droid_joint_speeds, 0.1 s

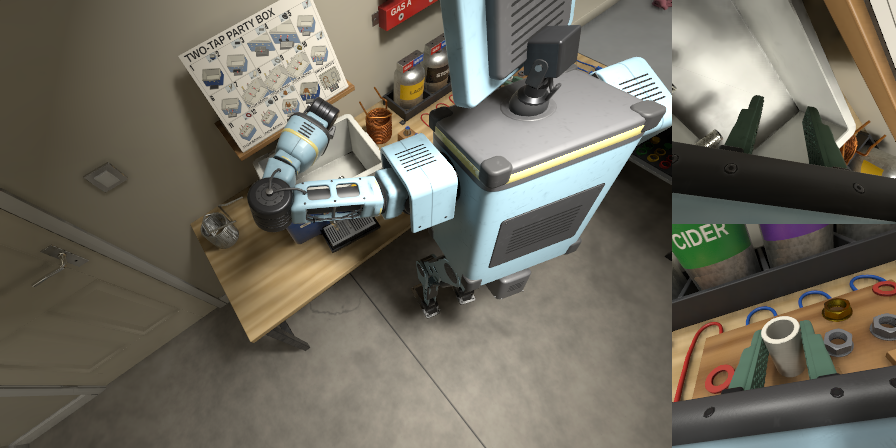R joints 27 35 -6 62 -65 19 -83, 604 -491 44, 96 13 -26, 14 -99 0, 32. L joints 1 103 15 131 75 -68 -74, 409 406 310, 49 10 -86, 73 -59 35, 41. Torso joints 499. Base. Camera -349 465 1079, 48 -1 -87, -31 -94 -16

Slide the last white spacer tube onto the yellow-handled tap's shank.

[-0.02, 0.00, 0.00, 0.02, -0.01, -0.01, -0.01, 1.00, 0.01, -0.01, 0.00, 0.01, 0.00, -0.01, 0.00, 0.63, 0.000, 0.000, 0.000, 0.00]
